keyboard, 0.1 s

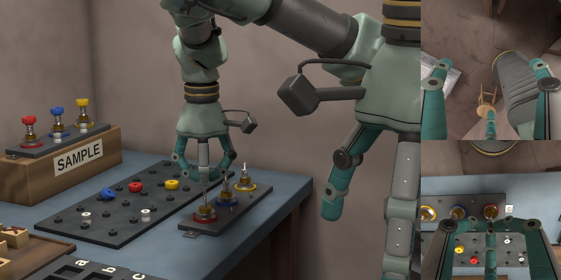R -20 387 1069, 0 100 0, -86 0 -50, 9, tips 0 -13 132, 11 6 132, -11 6 132. L 148 210 447, 0 100 0, -59 0 81, 142, tips 0 82 147, 71 -41 147, -71 -41 147. Base. Camera 468, -1 28 96, 100 2 0

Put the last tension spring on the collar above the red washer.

R> f2 x9
